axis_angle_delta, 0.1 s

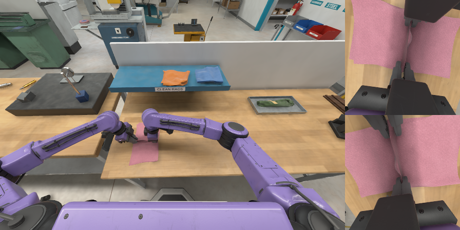R 421 104 15, -1 5 -100, 100 3 -1, 4. L 418 220 18, 1 -31 -95, -100 -3 0, 10. Base. Head 0 52. Camera 125 0 630, 62 0 -79, 0 -100 0

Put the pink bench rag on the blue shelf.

right position: 0.1 -0.1 -0.2; rotation: -0.99 -0.11 0.10 0.2; gripper: 0.0
left position: 0.0 0.1 0.1; rotation: 0.00 -1.00 0.00 2.5; gripper: 2.5
base: 0.0 0.0 0.0
